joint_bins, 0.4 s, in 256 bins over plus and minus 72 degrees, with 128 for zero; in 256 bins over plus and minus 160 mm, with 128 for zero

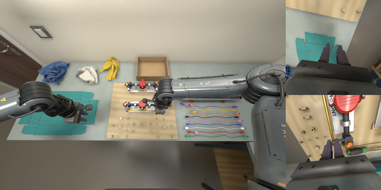R joints 94 22 -118 108 -64 -4 -96, 409 -98 92, 0 1 -100, 100 -1 0, 12. L joints 112 68 -124 130 -74 -3 -122, 349 331 171, 0 0 -100, -100 1 0, 25. Torso joints 675. Base. Head 0 66. Camera 220 0 765, 41 0 -91, 0 -100 0

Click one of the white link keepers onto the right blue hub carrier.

131 129 130 131 126 130 129 0 128 128 128 128 128 128 128 68 128 128 128 128 128 128
